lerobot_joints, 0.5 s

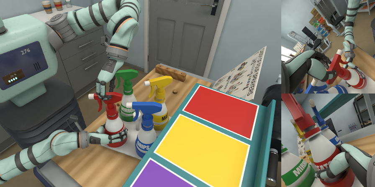R joints 34 23 -48 103 19 -27 110, 472 92 71, 2 97 -24, 100 -2 1, 66, tips 18 3 104, 22 81 105, 7 80 105. L joints 106 65 -81 102 140 -65 -9, 478 80 260, 0 1 -100, -16 99 1, 19, tips 17 -24 103, 19 -62 104, 6 -50 102. Torso joints 229. Base. Camera 792 -189 607, -44 61 -66, 82 57 -2
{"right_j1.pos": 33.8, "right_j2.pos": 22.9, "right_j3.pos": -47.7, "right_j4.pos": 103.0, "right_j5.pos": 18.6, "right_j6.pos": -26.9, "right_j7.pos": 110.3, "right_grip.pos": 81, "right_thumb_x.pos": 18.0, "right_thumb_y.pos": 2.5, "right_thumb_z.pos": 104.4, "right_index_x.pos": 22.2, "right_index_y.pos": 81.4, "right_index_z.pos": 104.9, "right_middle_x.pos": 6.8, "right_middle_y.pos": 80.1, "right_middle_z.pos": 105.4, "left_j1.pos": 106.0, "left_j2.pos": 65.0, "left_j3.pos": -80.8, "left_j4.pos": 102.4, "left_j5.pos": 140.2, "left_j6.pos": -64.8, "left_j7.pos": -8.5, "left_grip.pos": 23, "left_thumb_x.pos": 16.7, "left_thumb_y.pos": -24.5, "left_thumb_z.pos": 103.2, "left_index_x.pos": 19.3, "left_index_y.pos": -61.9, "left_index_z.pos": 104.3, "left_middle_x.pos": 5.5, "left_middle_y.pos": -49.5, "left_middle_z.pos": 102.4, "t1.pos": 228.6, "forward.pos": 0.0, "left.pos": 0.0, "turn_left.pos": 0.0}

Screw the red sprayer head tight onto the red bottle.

{"right_j1.pos": 33.9, "right_j2.pos": 22.8, "right_j3.pos": -48.1, "right_j4.pos": 101.7, "right_j5.pos": 18.7, "right_j6.pos": -25.6, "right_j7.pos": 110.1, "right_grip.pos": 63, "right_thumb_x.pos": 15.4, "right_thumb_y.pos": 36.6, "right_thumb_z.pos": 100.4, "right_index_x.pos": 19.0, "right_index_y.pos": 63.1, "right_index_z.pos": 106.2, "right_middle_x.pos": 5.1, "right_middle_y.pos": 63.2, "right_middle_z.pos": 103.5, "left_j1.pos": 135.3, "left_j2.pos": 62.2, "left_j3.pos": -106.9, "left_j4.pos": 118.3, "left_j5.pos": 103.8, "left_j6.pos": -64.6, "left_j7.pos": 91.0, "left_grip.pos": 65, "left_thumb_x.pos": 13.5, "left_thumb_y.pos": -6.1, "left_thumb_z.pos": 104.1, "left_index_x.pos": 19.8, "left_index_y.pos": -78.3, "left_index_z.pos": 104.9, "left_middle_x.pos": 5.6, "left_middle_y.pos": -71.8, "left_middle_z.pos": 104.7, "t1.pos": 228.5, "forward.pos": 0.0, "left.pos": 0.0, "turn_left.pos": 0.0}
